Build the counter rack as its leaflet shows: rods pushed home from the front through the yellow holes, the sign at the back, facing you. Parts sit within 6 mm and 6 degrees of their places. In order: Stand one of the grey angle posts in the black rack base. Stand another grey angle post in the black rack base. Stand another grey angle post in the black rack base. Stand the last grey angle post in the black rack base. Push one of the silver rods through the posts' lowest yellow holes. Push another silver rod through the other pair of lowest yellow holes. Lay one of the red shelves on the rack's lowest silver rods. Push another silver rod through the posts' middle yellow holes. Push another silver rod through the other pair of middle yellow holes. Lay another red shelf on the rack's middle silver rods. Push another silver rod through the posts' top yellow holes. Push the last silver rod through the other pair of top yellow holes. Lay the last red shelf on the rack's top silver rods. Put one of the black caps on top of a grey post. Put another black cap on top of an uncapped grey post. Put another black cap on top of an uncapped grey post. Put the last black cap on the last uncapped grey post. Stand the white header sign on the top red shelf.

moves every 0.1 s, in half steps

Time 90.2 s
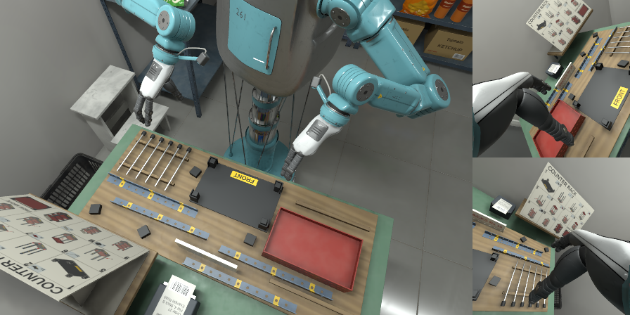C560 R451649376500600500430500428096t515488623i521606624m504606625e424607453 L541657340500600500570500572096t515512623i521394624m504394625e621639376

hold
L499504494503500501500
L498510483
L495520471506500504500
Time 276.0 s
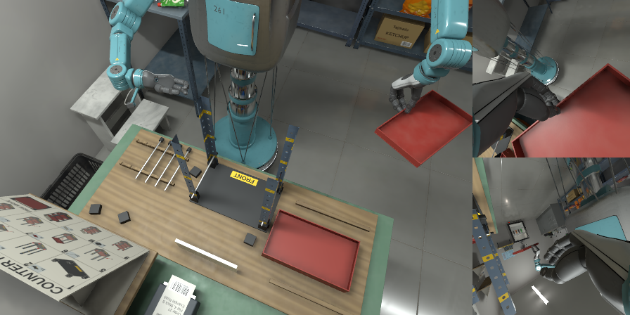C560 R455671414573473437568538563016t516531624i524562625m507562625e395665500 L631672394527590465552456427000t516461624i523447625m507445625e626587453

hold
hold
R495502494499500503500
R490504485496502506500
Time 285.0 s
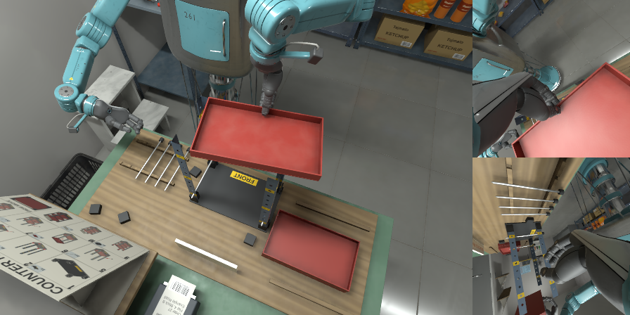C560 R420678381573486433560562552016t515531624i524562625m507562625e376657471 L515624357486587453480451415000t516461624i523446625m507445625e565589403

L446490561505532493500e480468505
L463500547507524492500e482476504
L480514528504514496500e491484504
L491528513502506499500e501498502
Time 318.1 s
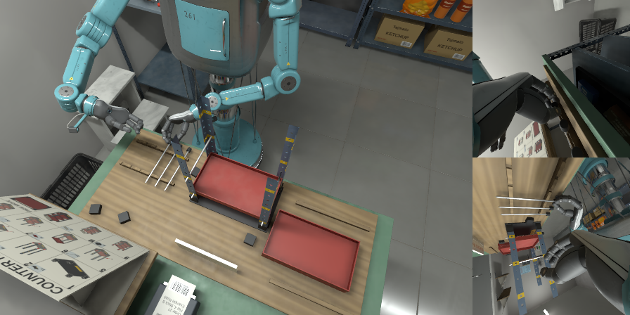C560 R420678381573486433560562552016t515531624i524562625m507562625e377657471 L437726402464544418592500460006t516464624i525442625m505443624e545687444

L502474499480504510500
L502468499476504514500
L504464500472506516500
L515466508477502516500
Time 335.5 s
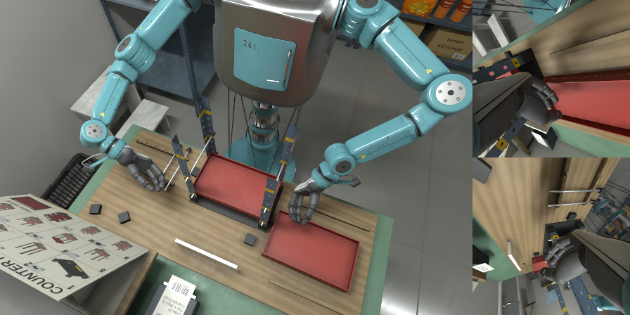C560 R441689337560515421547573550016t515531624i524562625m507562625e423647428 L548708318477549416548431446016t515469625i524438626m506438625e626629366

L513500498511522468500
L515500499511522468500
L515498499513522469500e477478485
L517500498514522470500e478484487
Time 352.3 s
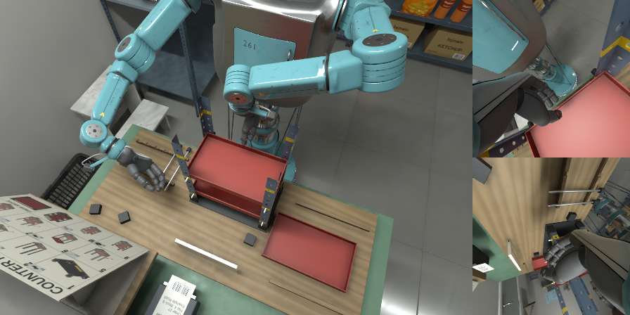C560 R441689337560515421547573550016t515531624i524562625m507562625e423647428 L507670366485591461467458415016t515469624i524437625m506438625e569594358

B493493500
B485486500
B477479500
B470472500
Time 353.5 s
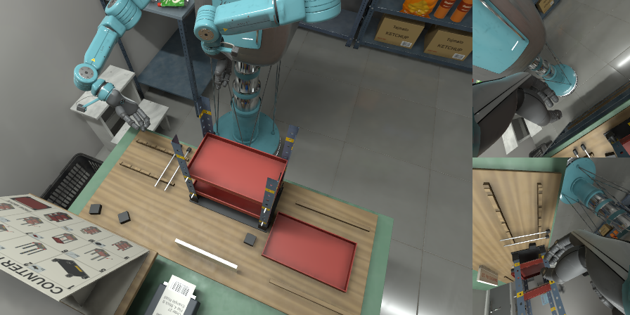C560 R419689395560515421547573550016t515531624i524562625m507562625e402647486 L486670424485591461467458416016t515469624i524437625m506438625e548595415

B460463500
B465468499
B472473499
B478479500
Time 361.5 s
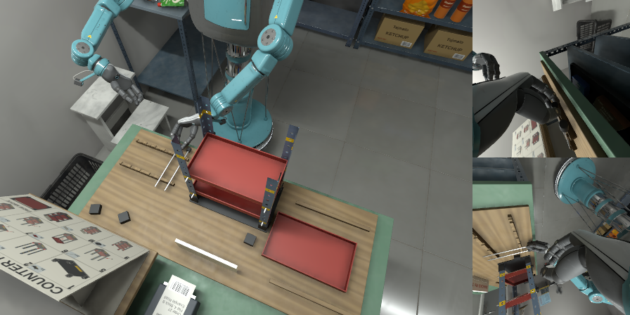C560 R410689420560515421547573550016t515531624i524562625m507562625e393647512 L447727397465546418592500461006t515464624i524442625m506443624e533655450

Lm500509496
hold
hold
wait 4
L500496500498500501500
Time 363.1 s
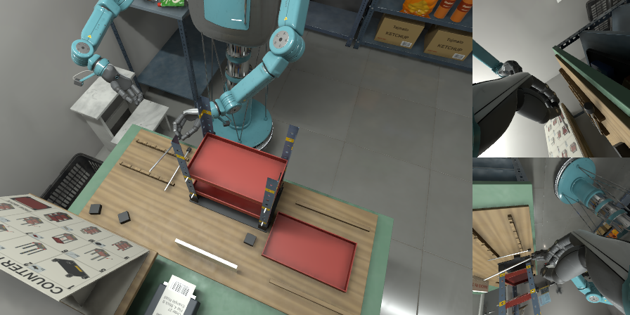C560 R410689420560515421547573550016t515531624i524562625m507562625e393647512 L451712399453517414588507453006t516464624i524442626m506443624e542654447

L565426532503508523500e591458468
L573422539507508523500
L577422542509508522500
L578424544510506520500
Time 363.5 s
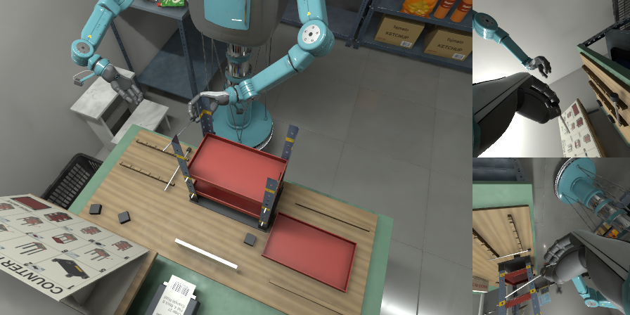C560 R410689420560515421547573550016t515531624i524562625m507562625e393647512 L464698407447514417584521450006t516464624i524442626m506443624e563646442

L576424545512504519500
L575426547512502519500e593460512
L576426549512500519500e589460518
L576426549511500517500e589460527
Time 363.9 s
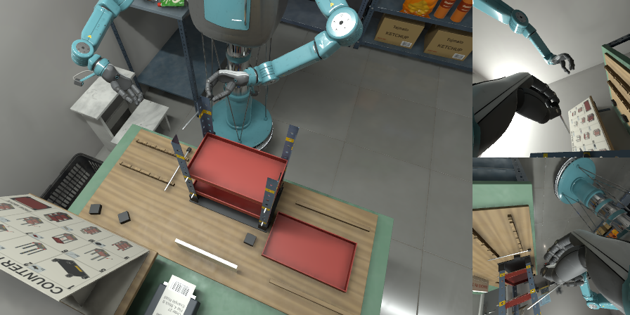C560 R410689420560515421547573550016t515531624i524562625m507562625e393647512 L482680419444514418579538452006t516464624i524442626m506443624e583637445

L574426550511500517500
L573424548512498519500
L571426547513496518500
L562430538513494516500
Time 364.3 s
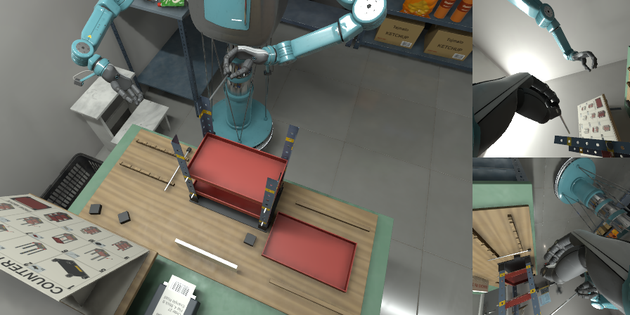C560 R410689420560515421547573550016t515531624i524562625m507562625e393647512 L497664429444514418575551458006t516464624i524442626m506443624e602630455

L549440527512494514500
L530458505507496510500
L509476487504498507500
L495490478
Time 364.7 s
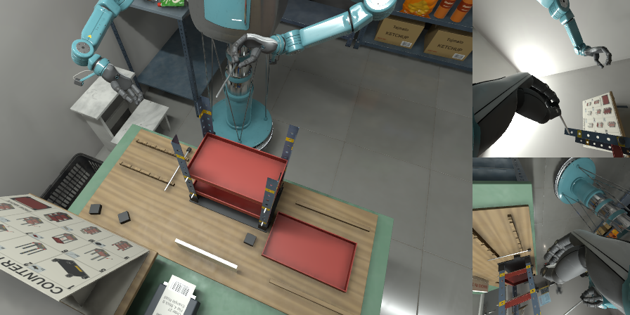C560 R410689420560515421547573550016t515531624i524562625m507562625e393647512 L502656429445514417572558462006t516464624i524442626m506443624e610626461

L491496478
L493498486
hold
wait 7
L503502501
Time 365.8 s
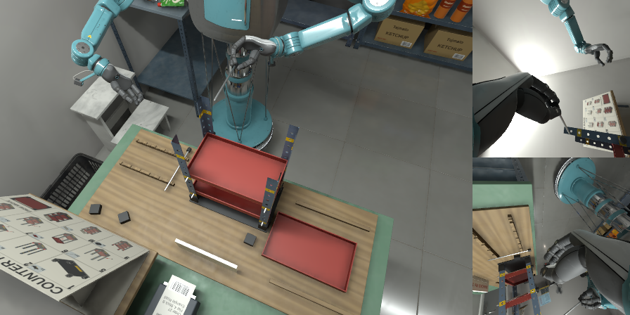C560 R410689420560515421547573550016t515531624i524562625m507562625e393647512 L501656427445514417572558462006t516464624i524442626m506443624e609626460

hold
L500502500
hold
hold
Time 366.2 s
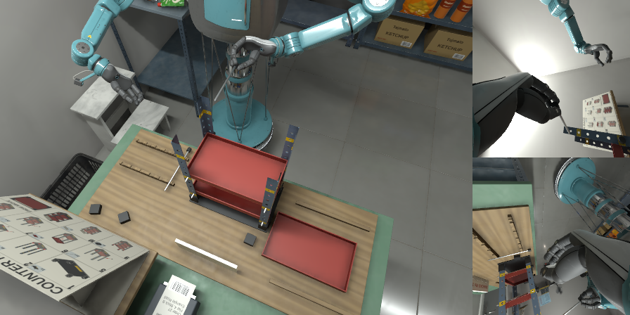C560 R410689420560515421547573550016t515531624i524562625m507562625e393647512 L501656427445514417572558462006t516464624i524442626m506443624e609627460

hold
L500498500502502499500
L500498496505502497500
L498498492509504496500
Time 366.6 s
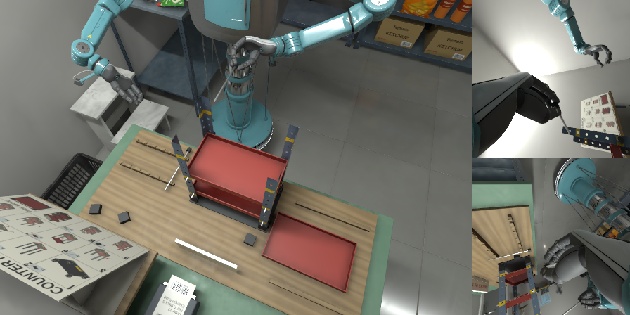C560 R410689420560515421547573550016t515531624i524562625m507562625e393647512 L501656426445517418572558463006t516464624i524442626m506443624e609626461

L497496490511506495500
L497496490513508496500
L497496490513508496500
L498498492511506495500
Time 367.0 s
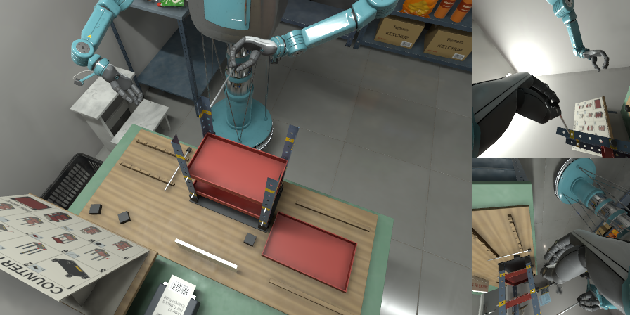C560 R410689420560515421547573550016t515531624i524562625m507562625e393647512 L501656425441525423572559464006t516464624i524442626m506443624e611624462

L500498496507502496500
hold
hold
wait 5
L499500498
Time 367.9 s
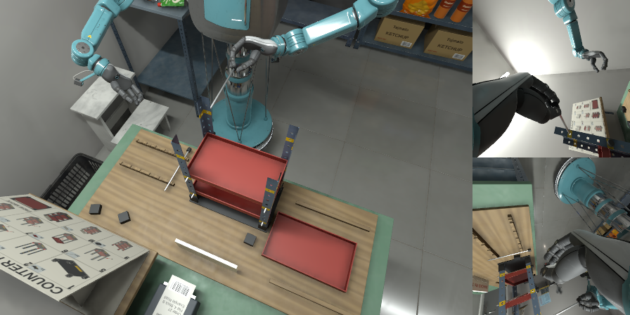C560 R410689420560515421547573550016t515531624i524562625m507562625e393647512 L500655424441529424573559466006t516464624i524442626m506443624e611623462

L496498497
L496498496500502500500
L496500493
L497500490
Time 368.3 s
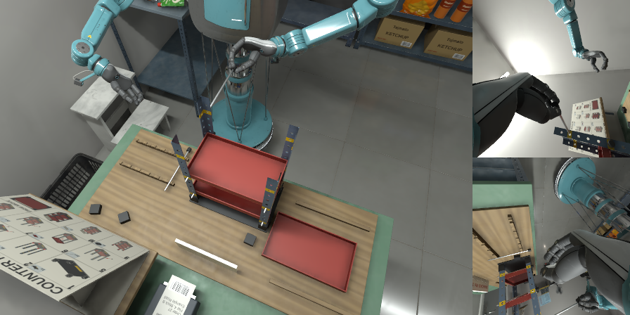C560 R410689420560515421547573550016t515531624i524562625m507562625e393647512 L500655423441529425573559465006t516464624i524442626m506443624e611623461

L495500489
L495500489e493492490
L495500489
L495498489
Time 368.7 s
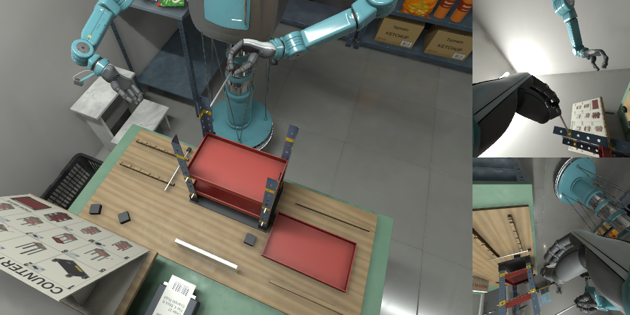C560 R410689420560515421547573550016t515531624i524562625m507562625e393647512 L499655420441529425573559465006t516464624i524442626m506443624e609622460

L496500491
L497500495
hold
hold
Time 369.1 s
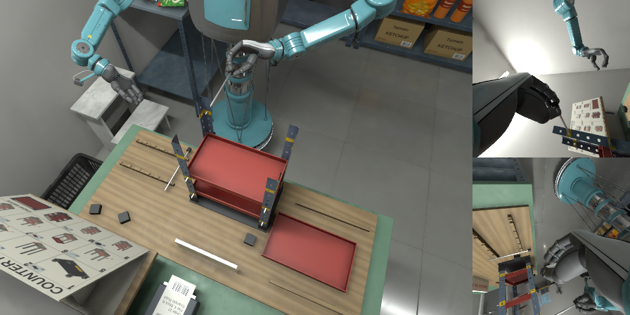C560 R410689420560515421547573550016t515531624i524562625m507562625e393647512 L498655419441529425573559465006t516464624i524442626m506443624e608622459

L497500490
L493500481
L485500465
L478500451
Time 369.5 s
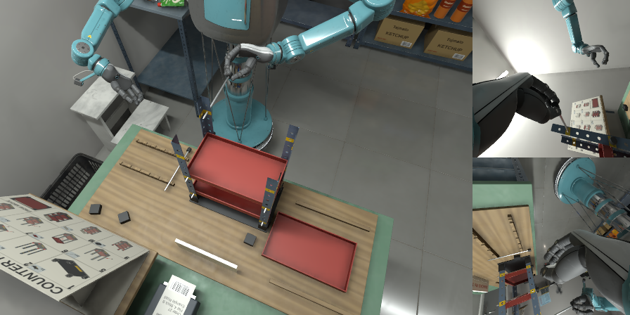C560 R410689420560515421547573550016t515531624i524562625m507562625e393647512 L496655414441529425573559465006t516464624i524442626m506443624e606623457

L472498436500498500500
L468498427
L466500423
L467500425e449494465
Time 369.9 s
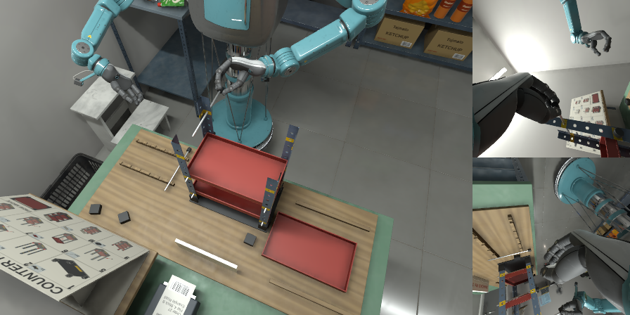C560 R410689420560515421547573550016t515531624i524562625m507562625e393647512 L489655399441529425573559466006t516464624i524442626m506443624e597623450

L472500431e451492469
L475498441
L484500459
L490498476
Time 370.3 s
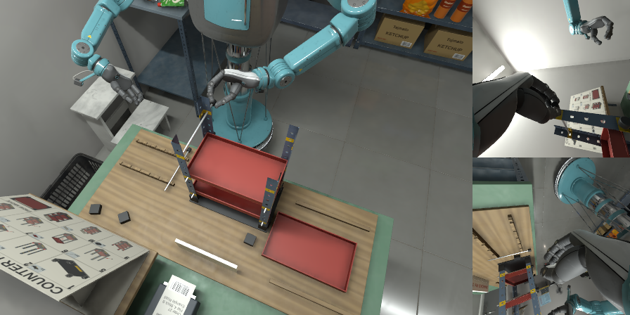C560 R410689420560515421547573550016t515531624i524562625m507562625e393647512 L485655388441529425573559466006t516464624i524442626m506443624e588622444

L496500488
hold
L500500500
hold
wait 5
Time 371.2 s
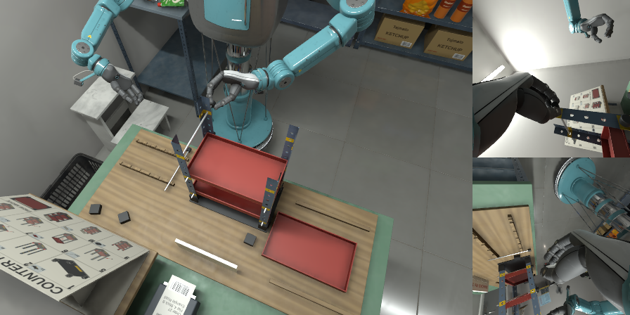C560 R410689420560515421547573550016t515531624i524562625m507562625e393647512 L485655387441529424573559466006t516464624i524442626m506443624e587622444

L499500498498502501500
L498500496
L497500495
L498500492
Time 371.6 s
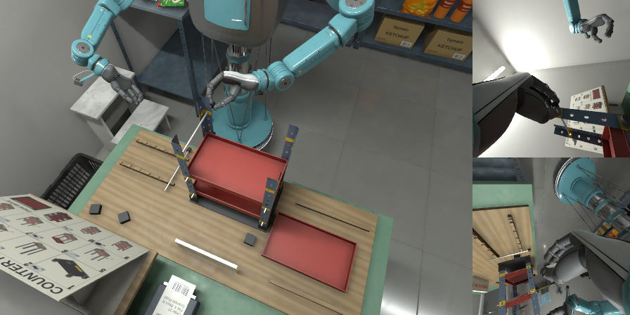C560 R410689420560515421547573550016t515531624i524562625m507562625e393647512 L484655386440528425572559465006t516464624i524442626m506443624e587622443

L497500490
L495500489
L495502489496494500500
L495502494488488504500
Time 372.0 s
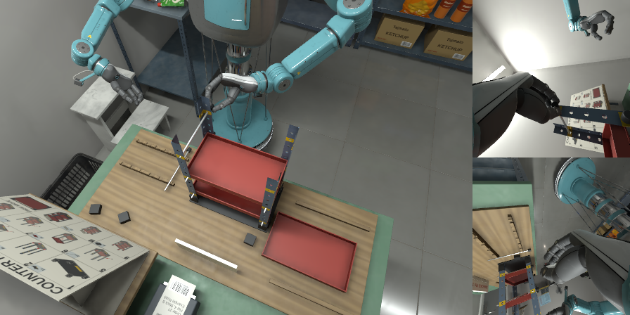C560 R410689420560515421547573550016t515531624i524562625m507562625e393647512 L483655384442527424573559465006t516464624i524442626m506443624e585623443

L496502496486486507500
L495504494486486507500
L495504494486486507500
L495502494486488507500
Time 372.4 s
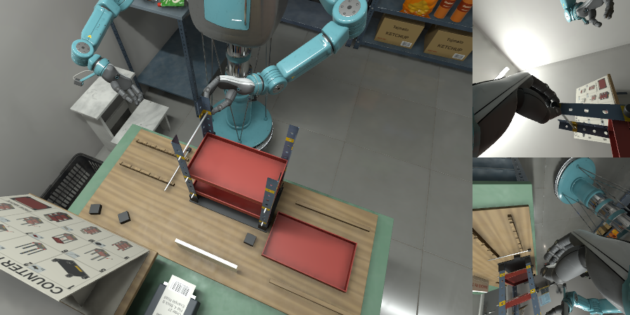C560 R410689420560515421547573550016t515531624i524562625m507562625e393647512 L483656382449516416574559466006t516463624i524442626m506443624e583628443

L498502496491492504500
hold
hold
Lt503482493i497511496m500507496
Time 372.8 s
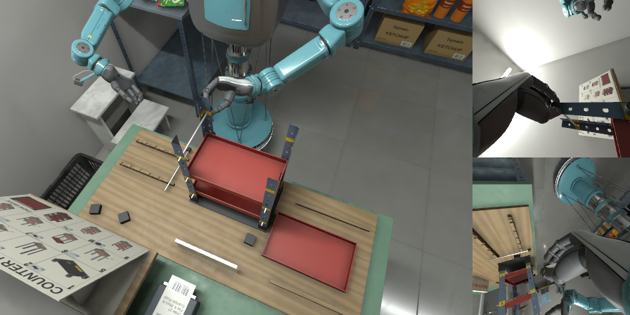C560 R410689420560515421547573550016t515531624i524562625m507562625e393647512 L482656382451512414574559467006t516463624i524442626m506443624e582630442

Lt501493498i499504499m500503499
Lt500501500i500499500m500499500
Li500499500
Lt500502500i500499500m500498500
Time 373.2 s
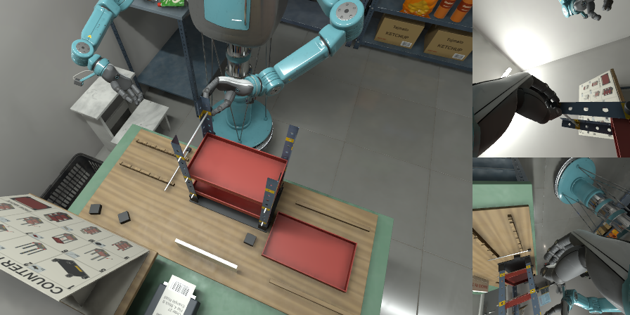C560 R410689420560515421547573550016t515531624i524562625m507562625e393647512 L482656382451512414574559467009t516465624i525440626m506442625e582630442

Lt500502500i500498500m500497500
Lt500505499i500495499m500494500
Lt499509499i499492499m500489500
Lt499507500m500488501
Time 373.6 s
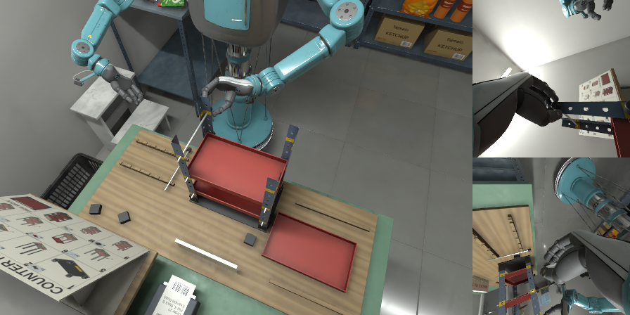C560 R410689420560515421547573550016t515531624i524562625m507562625e393647512 L482656382451512413574559467019t516470624i524435625m506436624e582630442

Lm500490501
Lm500494501
hold
hold
Li500501500m501500500
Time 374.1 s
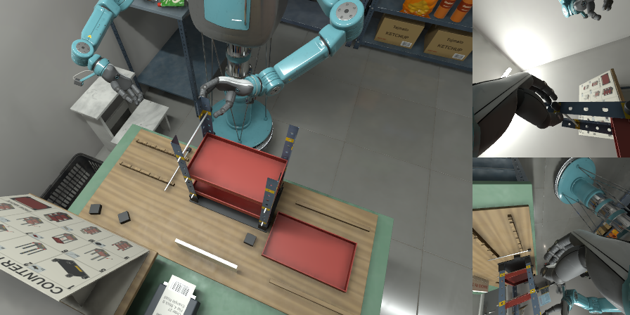C560 R410689420560515421547573550016t515531624i524562625m507562625e393647512 L482656382451512414574559467030t515475624i524432625m507427625e582630442

Lm501501500
Lm500502500
Lm500502500
L504500507m500503500
L509498518e513492504
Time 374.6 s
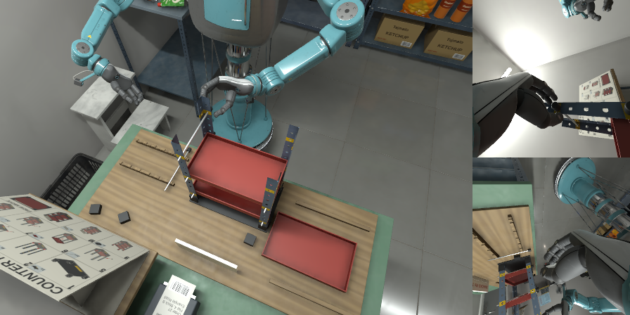C560 R410689420560515421547573550016t515531624i524562625m507562625e393647512 L483656383451512413574559467029t515475624i524432625m507430625e582630443

L518498536m500503500e528492511
L523498551e537494515
L518512558499500494500
L506530553498502487500
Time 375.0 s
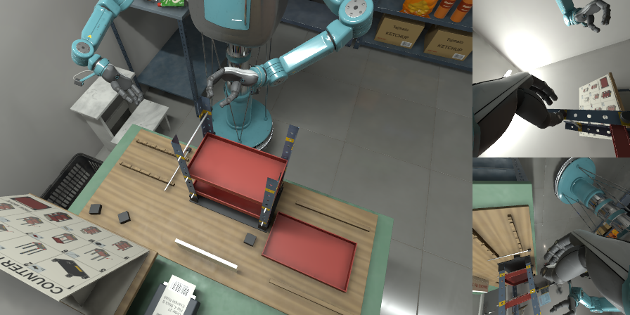C560 R410689420560515421547573550016t515531624i524562625m507562625e393647512 L487657393452513413575557466028t515475624i524432625m507432625e589629445

L486558543499502480500
L470582533500502473500
L455594522500504469500
L451598513501504466500e441520480
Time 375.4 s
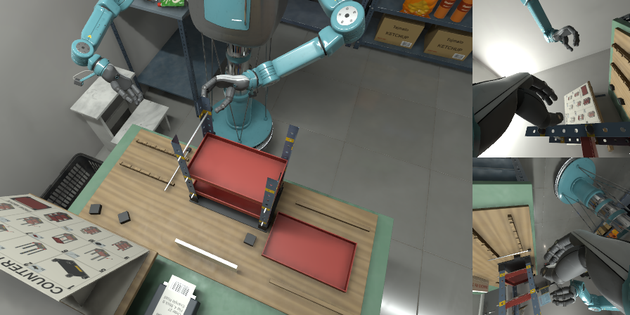C560 R410689420560515421547573550016t515531624i524562625m507562625e393647512 L480675399453522414584541465028t515475624i524432625m507432625e585633444

L448600508502504468500e432520480
L447598506502502468500e428524485
L447602506504502467500e426530490
L448600504504504467500e420526493
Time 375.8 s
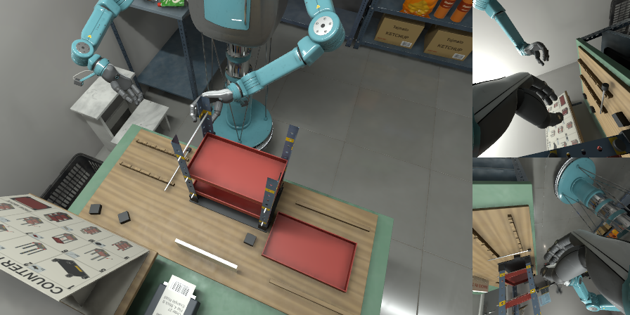C560 R410689420560515421547573550016t515531624i524562625m507562625e393647512 L469697401458534416591520463028t515475624i524432625m507432625e570638441

L451600505504504469500e418526497
L453596504504504469500e417526504
L462588504504504473500e428528509
L474574502504502480500e442528513
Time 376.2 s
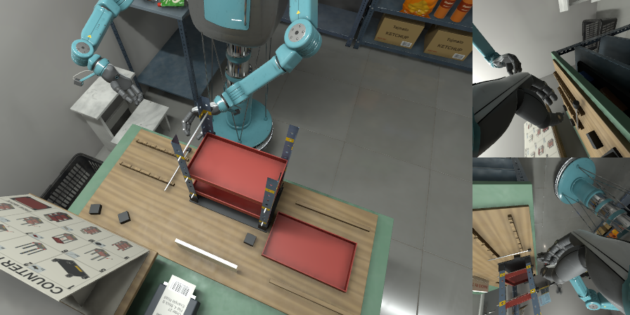C560 R410689420560515421547573550016t515531624i524562625m507562625e393647512 L460716401464544418592503461028t515475624i524432625m507432625e553644441

L487556502504500489500
L496536502
L501518502
hold
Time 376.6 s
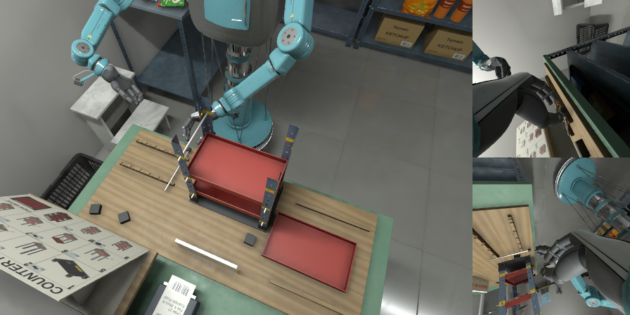C560 R410689420560515421547573550016t515531624i524562625m507562625e393647512 L459723401465547419592500461028t515475624i524432625m507432625e548649444

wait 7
L499498498
hold
hold
hold
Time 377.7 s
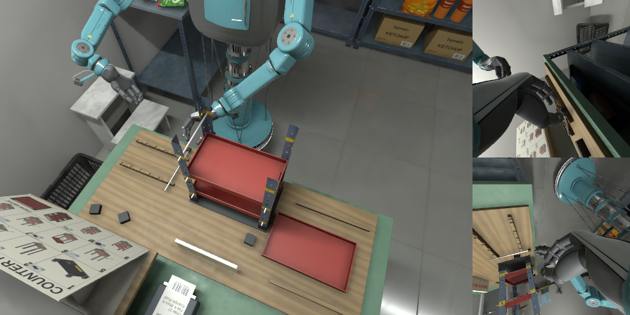C560 R410689420560515421547573550016t515531624i524562625m507562625e393647512 L459723401465547419592500461028t515475624i524432625m507432625e548649444

L496504493i500499500
L493508486t500494499i500502500m500503499
L487514475t500499500i500501500m500502500
L485518470t500495499i500502499m500502499
